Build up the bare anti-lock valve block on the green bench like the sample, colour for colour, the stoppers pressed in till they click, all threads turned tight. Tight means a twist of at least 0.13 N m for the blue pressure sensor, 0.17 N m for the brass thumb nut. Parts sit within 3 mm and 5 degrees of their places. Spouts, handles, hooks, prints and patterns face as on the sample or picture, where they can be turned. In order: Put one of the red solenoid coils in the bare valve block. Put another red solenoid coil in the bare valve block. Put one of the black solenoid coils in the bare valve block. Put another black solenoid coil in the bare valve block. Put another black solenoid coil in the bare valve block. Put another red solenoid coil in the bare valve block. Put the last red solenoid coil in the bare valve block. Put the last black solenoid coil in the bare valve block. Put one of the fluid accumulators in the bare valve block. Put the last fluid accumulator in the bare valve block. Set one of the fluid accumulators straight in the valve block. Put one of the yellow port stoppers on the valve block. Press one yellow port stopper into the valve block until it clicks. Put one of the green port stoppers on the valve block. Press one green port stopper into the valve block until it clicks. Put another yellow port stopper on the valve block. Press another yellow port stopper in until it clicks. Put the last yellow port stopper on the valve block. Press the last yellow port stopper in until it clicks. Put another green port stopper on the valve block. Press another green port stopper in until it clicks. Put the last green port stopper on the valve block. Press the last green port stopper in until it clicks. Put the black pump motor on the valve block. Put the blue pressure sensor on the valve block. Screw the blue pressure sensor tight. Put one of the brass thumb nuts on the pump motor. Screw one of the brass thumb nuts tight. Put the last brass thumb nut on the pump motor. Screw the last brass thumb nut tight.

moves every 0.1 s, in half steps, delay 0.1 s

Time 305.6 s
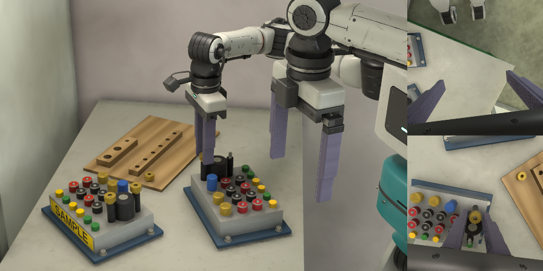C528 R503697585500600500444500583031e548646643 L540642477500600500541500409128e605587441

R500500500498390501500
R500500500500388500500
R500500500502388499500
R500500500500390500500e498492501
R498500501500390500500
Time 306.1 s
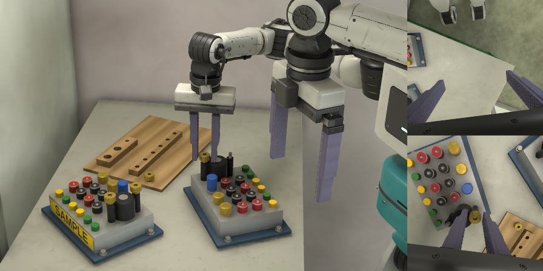C528 R503697585500600500400500493031e548646644 L539642477500600500541500409128e605587441

R500498500500390500500
R500500500500390500500
R500500500500390500500
R500500500500390500500
R500500500500388500500
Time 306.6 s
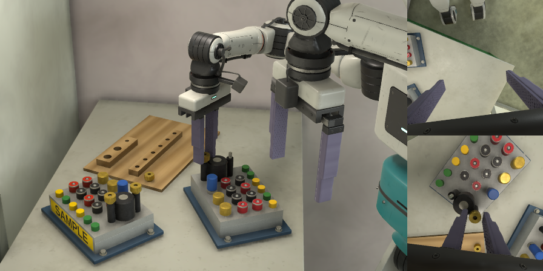C528 R503697585500600500455500411031e548646644 L539642477500600500541500409128e605587441

R500500500500388500500
R500500500500390500500
R500500500500390500500
R500500500500398500500
R500500500500436500500
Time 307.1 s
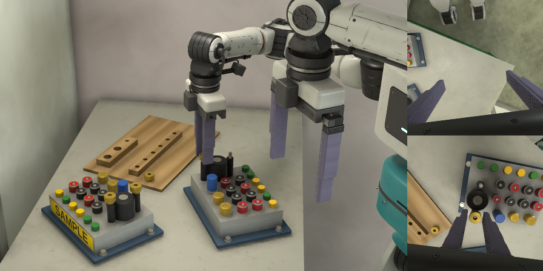C528 R503697585500600500554500416031e548647644 L539642477500600500541500409128e605587441

hold
R500500500501496502500
R500500500501500502488
hold
hold
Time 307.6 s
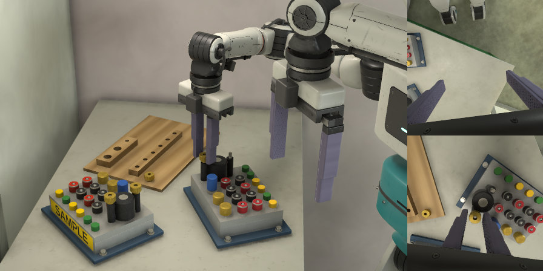C528 R503697585500600500569500428031e548647644 L540642477500600500541500409128e605587441

hold
hold
hold
R500500500500508500500
R500500500500546500500
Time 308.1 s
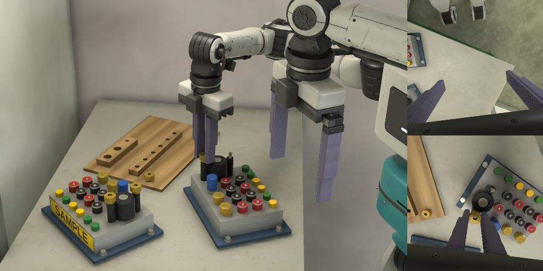C528 R503697585500600500568500427023e548647644 L540642477500600500541500409128e605587441

R500500500500588500500e502494504
R500500500500606500500
R500500500499610498500
R500500500499610498500
R500500500500610500500
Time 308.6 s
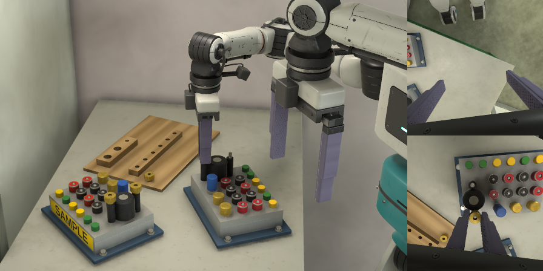C528 R503697585500600500490500400023e548646643 L540642477500600500541500409128e605587441

R500500500500610500500
R500500500500610500500
R500500500500610500500
R500500500500612500500
R500500500500612500500e502496504
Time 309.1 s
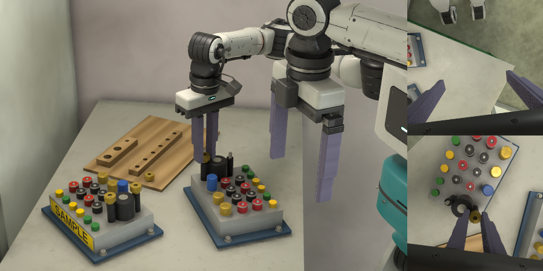C528 R503697585500600500409500458023e548647643 L539642477500600500541500409128e605587441

R500500500500610500500
R500500500500610500500
R500500500500610500500
R500500500500610500500
R500500500500610500500
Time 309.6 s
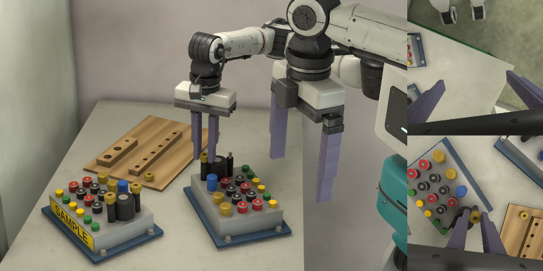C528 R503697585500600500418500557023e548646644 L539642477500600500541500409128e605587441

R500500500500610500500
R500500500500612500500e498492501
R500500500500612500500
R500500500500610500500
R500500500500610500500
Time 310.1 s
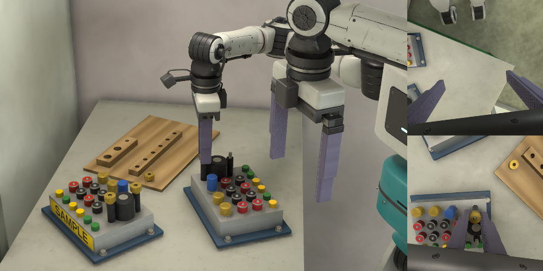C528 R503697585500600500508500600023e548646644 L539642477500600500541500409128e605587441

R500500500500610500500
R500500500500610500500
R500500500500610500500
R500500500500612500500
R500500500500612500500
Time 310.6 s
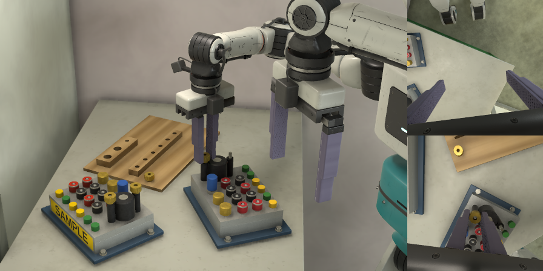C528 R503698585500600500590500544023e548646644 L539642477500600500541500409128e605587441

R500502500500610500500
R500502500500602500500
R500500500500564500500
R500500500500524500500
hold
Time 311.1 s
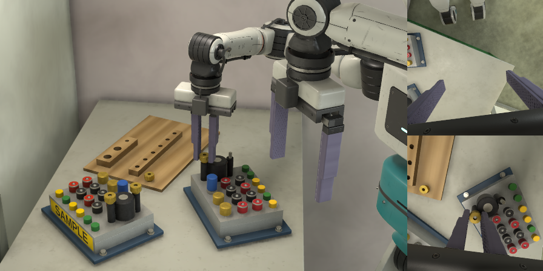C528 R503698585500600500594500465023e548646644 L539642477500600500541500409128e605587441

hold
R500500500500498500510
R500500500500498500508
hold
hold
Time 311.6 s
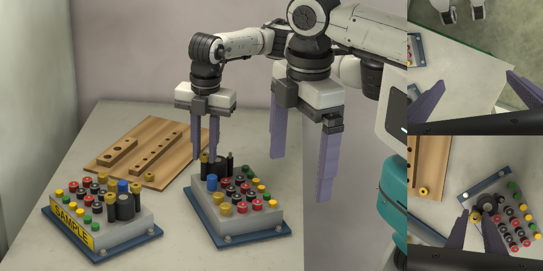C528 R503698585500600500594500465033e548646644 L539642477500600500541500409128e605587441

R500500500500494500500
R500500500500454500500e502494504
R500500500500412500500
R500500500500394500500
R500502500500390500500
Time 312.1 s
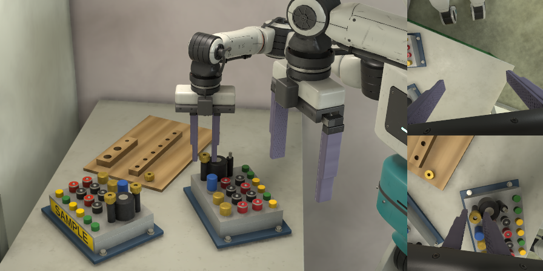C528 R503698585500600500598500519031e548646644 L540642477500600500541500409128e605587441

R500500500500388500500
R500500500500388500500
R500500500500390500500
R500500500500390500500
R500500500500390500500
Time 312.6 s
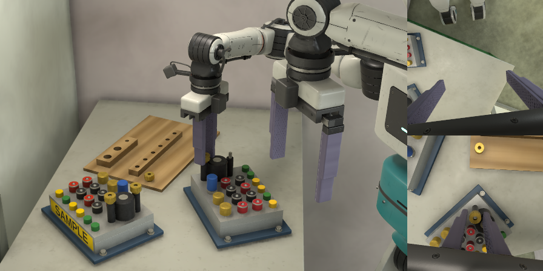C528 R503698585500600500533500594031e548646644 L539642477500600500541500409128e605587441

R500500500500390500500e502496504
R500500500500390500500
R500500500500390500500
R500500500500388500500
R500500500500388500500
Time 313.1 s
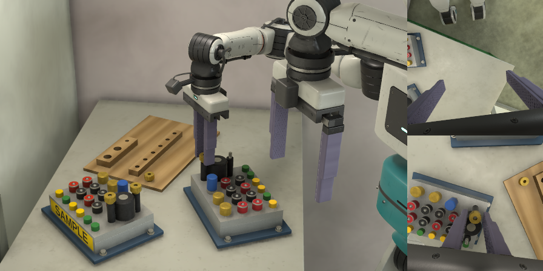C528 R503698585500600500435500576031e548646644 L539642477500600500541500409128e605587441

R500500500500390500500
R500500500500390500500
R500500500500390500500
R500500500500390500500e502494504
R498500501500390500500
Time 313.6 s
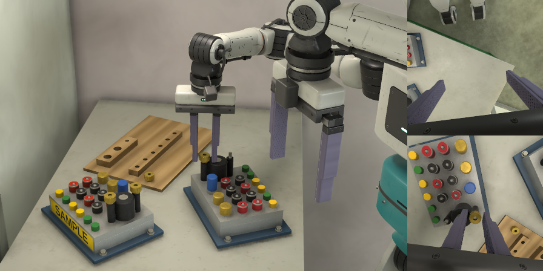C528 R503698585500600500401500483031e548646644 L539642477500600500541500409128e605587441

R500498500500390500500
R500500500500388500500
R500500500500388500500
R500500500500390500500
R500500500502390499500
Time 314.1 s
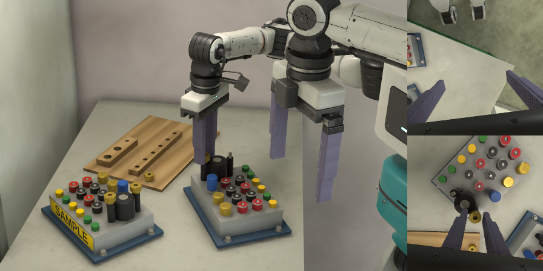C528 R503698585500600499465499406031e548646644 L540642477500600500541500409128e605587441

R500500500502390499500
R500500500500390500500
R500500500500390500500
R500500500500396500500e502496504
R500500500500434500500
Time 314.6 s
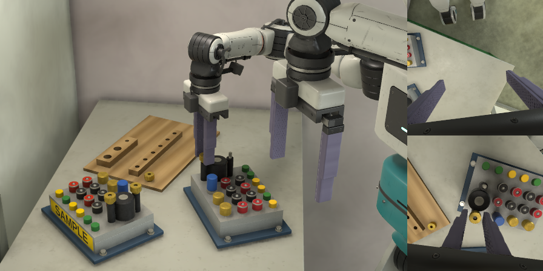C528 R503698585500600500562500421031e548646644 L540642477500600500541500409128e605587441

hold
hold
R500502500500500500488
hold
R500500500
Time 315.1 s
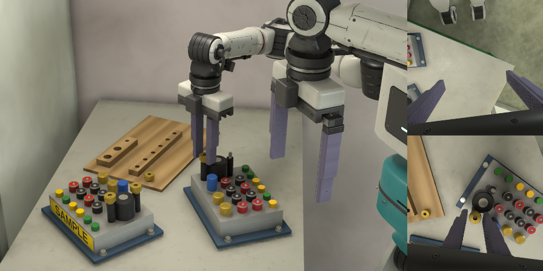C528 R503698585500600500570500428031e548646644 L539642477500600500541500409128e605587441

hold
hold
hold
R500500500500508500500
R500500500500546500500
R500500500500588500500
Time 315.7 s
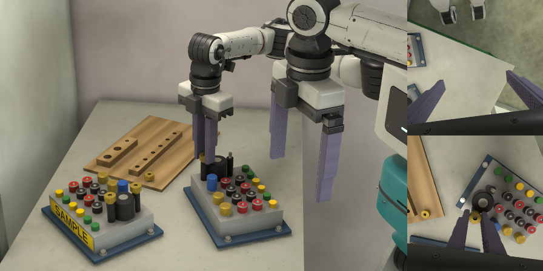C528 R503698585500600500565500424023e548646644 L540642477500600500541500409128e605587441

R500500500500606500500
R500500500500610500500
R500500500500610500500
R500500500500610500500
R500500500500612500500e498492501
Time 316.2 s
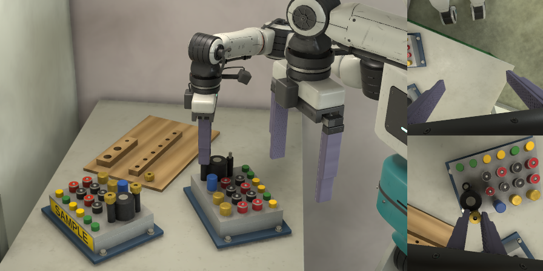C528 R503698585500600500471500404023e548647644 L539642477500600500541500409128e605587441

R500500500500612500500
R500500500500610500500
R500500500500610500500
R500500500500610500500
R500500500500610500500
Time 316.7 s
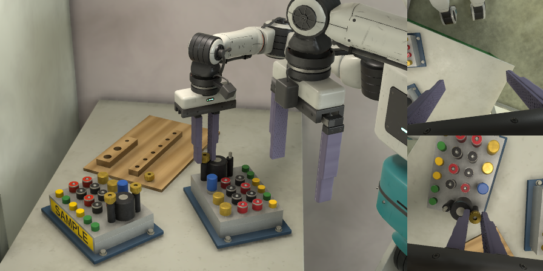C528 R503698585500600500403500477023e548646644 L539642477500600500541500409128e605587441

R500500500500610500500
R500500500500610500500
R500500500500612500500
R500500500500612500500
R500500500500610500500
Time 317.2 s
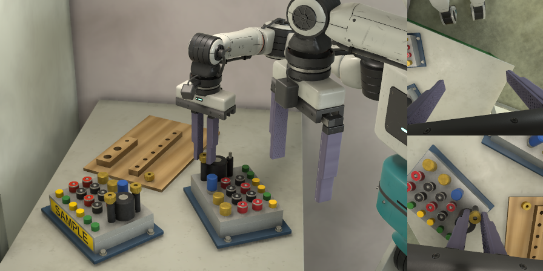C528 R503698585500600500431500573023e548646644 L539642477500600500541500409128e605587441

R500500500500610500500
R500500500500610500500e502494504
R500500500500610500500
R500500500500612500500
R500500500500612500500
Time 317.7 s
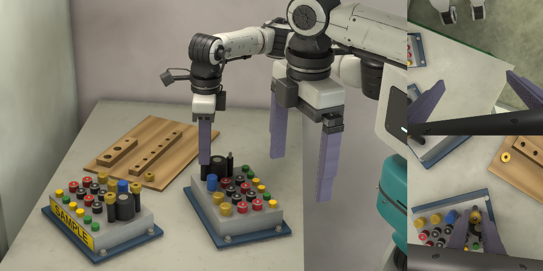C528 R503698585500600500527500596023e548646644 L540642477500600500541500409128e605587441

R500500500500610500500
R500500500500610500500
R500500500500610500500
R500500500500610500500
R500500500500610500500
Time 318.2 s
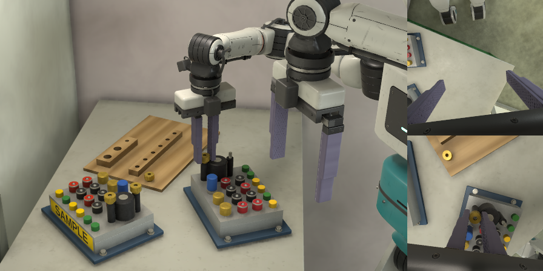C528 R503698585500600500597500525023e548646644 L539642477500600500541500409128e605587441

R500500500500604500500e502496504
R500500500500564500500
R500500500500522500500
R500500500500504500500
hold
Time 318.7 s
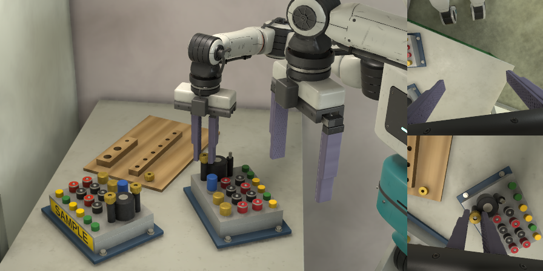C528 R503698585500600500594500466023e548646644 L539642477500600500541500409128e605587441

R500500500500500500510
R500500500500500500508
hold
hold
hold
hold
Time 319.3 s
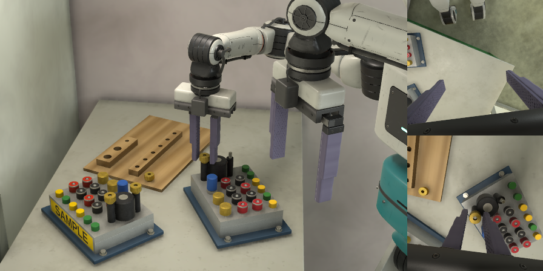C528 R503698585500600500594500466031e548646644 L539642477500600500541500409128e605587441

R500500500500492500500
R500500500500456500500
R500500500500418500500
R500500500500400500500
R500500500500396500500
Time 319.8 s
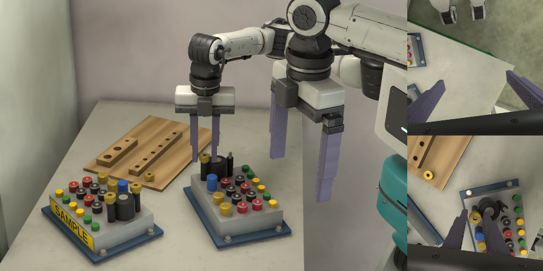C528 R503698585500600500599500516031e548646644 L539642477500600500541500409128e605587441

R500500500500396500500
R500500500500396500500
R500500500500396500500
R500500500500396500500e503492505
R500500500500398500500
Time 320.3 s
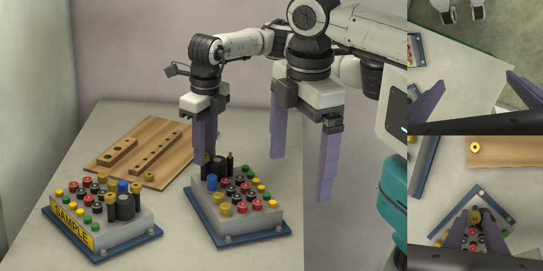C528 R503698585500600500541500591031e548646644 L539642477500600500541500409128e605587441

R500498500498398501500
R500500500498396501500
R498500501500396500500
R500500500500396500500
R500500500500396500500
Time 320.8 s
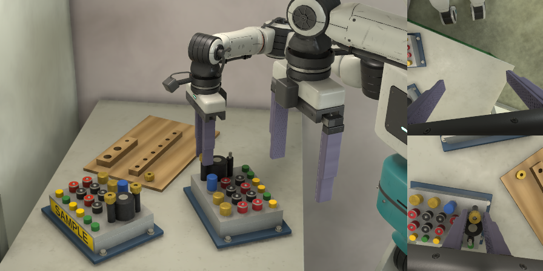C528 R503698585500600500448500585031e548646644 L539642477500600500541500409128e605587441

R500500500500396500500
R500500500500396500500
R500500500500396500500
R500500500500396500500
R500500500500396500500
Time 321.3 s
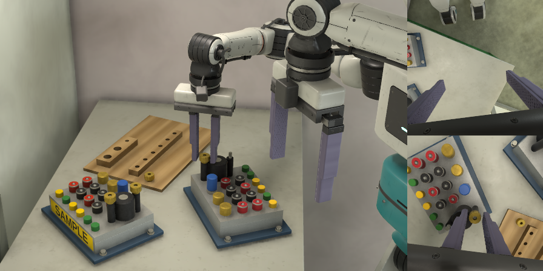C528 R503698585500600500400500504031e548646644 L540642477500600500541500409128e605587441

R500500500500396500500
R500500500500396500500e502496504
R500500500500396500500
R500500500500398500500
R500500500500398500500
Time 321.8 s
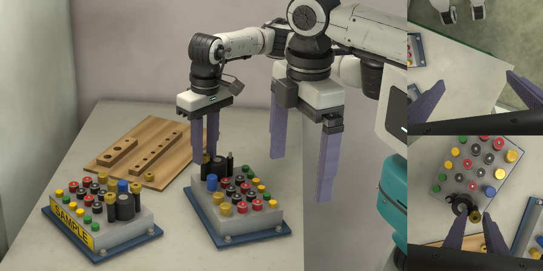C528 R503698585500600500441500420031e548646644 L540642477500600500541500409128e605587441

R500500500500396500500
R500500500500396500500
R500500500500396500500
R500500500500404500500
R500500500500440500500
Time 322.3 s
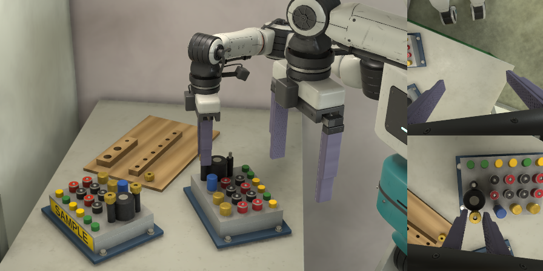C528 R503698585500600500532500405031e548647644 L539642477500600500541500409128e605587441

R500500500500478500500
hold
hold
R500500500500458500500e499490503
R500500500500420500481
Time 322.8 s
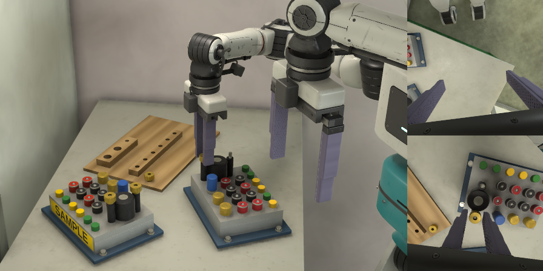C528 R503698585500600500552500415031e548646644 L539642477500600500541500409128e605587441

R500500500500442500500
R500500500500480500500
R500500500
hold
hold
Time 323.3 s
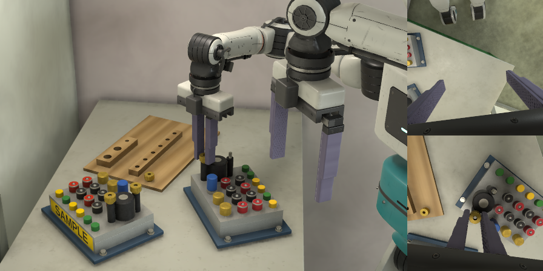C528 R503698585500600500572500431023e548646644 L539642477500600500541500409128e605587441

R500500500501508502500
R500500500501544502500
R500500500500586500500
R500500500500606500500
R500500500500608500500
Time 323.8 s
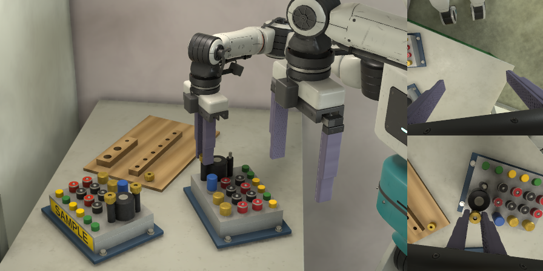C528 R503698585500600500527500404023e548646644 L540642477500600500541500409128e605587441

R500500500500608500500
R500500500500608500500
R500500500500608500500
R500500500500610500500
R500500500500610500500
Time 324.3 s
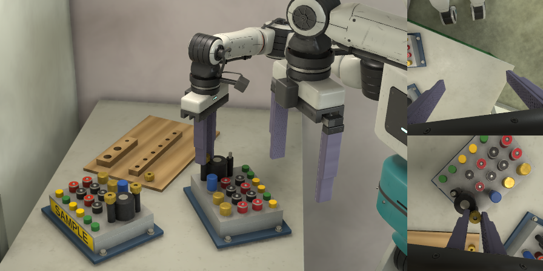C528 R503698585500600500432500427023e548646644 L539642477500600500541500409128e605587441

R500500500500608500500
R500500500500608500500
R500500500500608500500e501496502
R500500500500610500500
R500500500500610500500
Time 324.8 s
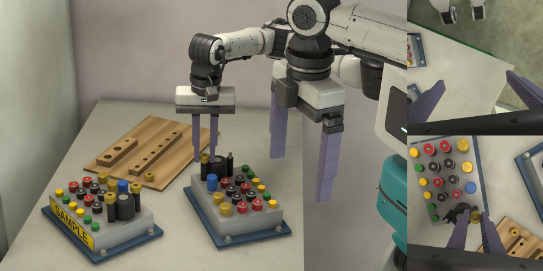C528 R503698585500600500402500521023e548646644 L540642477500600500540500409128e605587441

R500500500500608500500
R500500500500608500500
R500500500500610500500
R500500500500610500500
R500500500500610500500e502496504
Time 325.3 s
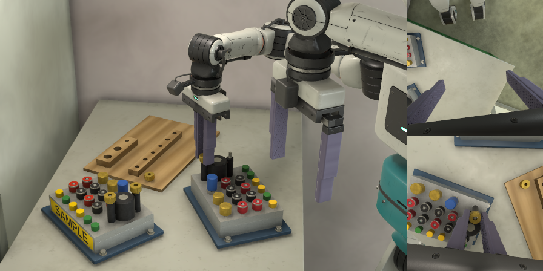C528 R503698585500600500466500594023e548647644 L539642477500600500541500409128e605587441

R500500500500610500500
R500500500500610500500
R500502500500610500500
R500502500500612500500
R500502500500612500500
